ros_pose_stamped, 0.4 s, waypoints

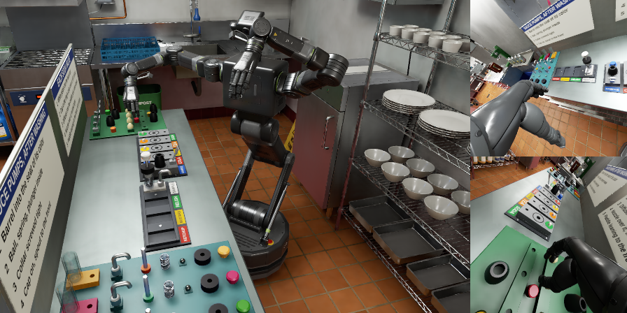R 300 -523 978, 0 1 -100, 75 66 1, 36, tips 15 21 125, 23 72 125, 6 72 125, -10 40 66, -21 39 60. L 437 165 1275, 0 0 -100, -100 0 0, 96, tips 15 12 123, 21 -106 124, 4 -106 125, -13 -107 122, -28 -104 102. Base. Camera 1510 761 1705, -75 -43 -50, -50 86 2
right_pose: {position: {x: 0.3000, y: -0.5230, z: 0.9784}, orientation: {x: -0.410, y: -0.912, z: -0.007, w: 0.004}}
right_gripper: {position: 0.0359}
right_thumb: {thumb_x: 0.0153, thumb_y: 0.0212, thumb_z: 0.1248}
right_index: {index_x: 0.0235, index_y: 0.0719, index_z: 0.1253}
right_middle: {middle_x: 0.0060, middle_y: 0.0723, middle_z: 0.1254}
right_ring: {ring_x: -0.0096, ring_y: 0.0403, ring_z: 0.0659}
right_little: {little_x: -0.0211, little_y: 0.0387, little_z: 0.0595}
left_pose: {position: {x: 0.4365, y: 0.1649, z: 1.2750}, orientation: {x: 0.707, y: -0.707, z: 0.000, w: 0.000}}
left_gripper: {position: 0.0960}
left_thumb: {thumb_x: 0.0150, thumb_y: 0.0120, thumb_z: 0.1231}
left_index: {index_x: 0.0211, index_y: -0.1056, index_z: 0.1242}
left_middle: {middle_x: 0.0040, middle_y: -0.1062, middle_z: 0.1253}
left_ring: {ring_x: -0.0125, ring_y: -0.1069, ring_z: 0.1215}
left_little: {little_x: -0.0281, little_y: -0.1044, little_z: 0.1022}
base: {forward: 0.0000, left: 0.0000, turn_left: 0.000}

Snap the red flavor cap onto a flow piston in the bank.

right_pose: {position: {x: 0.2730, y: -0.5586, z: 0.9564}, orientation: {x: -0.345, y: -0.939, z: -0.002, w: 0.002}}
right_gripper: {position: 0.0361}
right_thumb: {thumb_x: 0.0153, thumb_y: 0.0213, thumb_z: 0.1248}
right_index: {index_x: 0.0235, index_y: 0.0716, index_z: 0.1252}
right_middle: {middle_x: 0.0060, middle_y: 0.0724, middle_z: 0.1253}
right_ring: {ring_x: -0.0096, ring_y: 0.0404, ring_z: 0.0658}
right_little: {little_x: -0.0210, little_y: 0.0394, little_z: 0.0587}
left_pose: {position: {x: 0.4363, y: 0.1646, z: 1.2750}, orientation: {x: 0.707, y: -0.707, z: 0.000, w: 0.000}}
base: {forward: -0.0002, left: -0.0002, turn_left: 0.000}
